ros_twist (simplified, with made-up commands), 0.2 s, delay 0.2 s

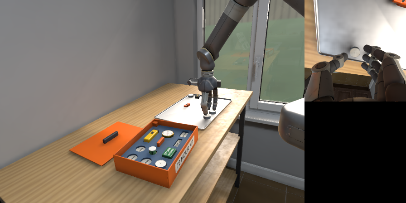R 641 -27 60, 0 0 -100, 60 -80 0, 43, tips 0 -34 176, 30 32 178, 0 32 179, -30 32 178. Base. Camera -116 608 484, 86 -37 -35, -42 -90 -9

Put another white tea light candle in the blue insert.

twist: {linear: {x: -0.001, y: -0.001, z: -0.052}, angular: {x: 0.00, y: 0.00, z: 0.00}}
gripper: {position: 0.043}
thumb: {thumb_x: 0.000, thumb_y: 0.000, thumb_z: 0.000}
index: {index_x: 0.000, index_y: 0.000, index_z: 0.000}
middle: {middle_x: 0.000, middle_y: 0.000, middle_z: 0.000}
ring: {ring_x: 0.000, ring_y: 0.000, ring_z: 0.000}
cmd_vel: {linear: {x: 0.000, y: 0.000}, angular: {z: 0.00}}
